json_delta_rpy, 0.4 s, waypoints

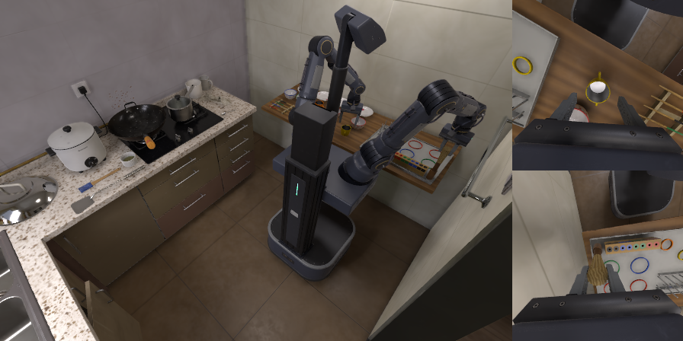R 330 -415 930, 2 0 -100, 7 100 0, 32. L 378 88 832, 0 1 -100, -37 93 0, 76. Base. Camera -914 -439 1782, 49 50 -72, 69 -73 -3

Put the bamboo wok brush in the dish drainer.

{"right": {"position": {"x": 0.6, "y": -0.4, "z": -4.0}, "rotation": {"roll": -0.7, "pitch": -0.7, "yaw": 0.0}, "grip": 0.23}, "left": {"position": {"x": 0.1, "y": -0.1, "z": -0.1}}, "base": {"forward": -0.1, "left": 0.1, "turn_left": 0.0}}
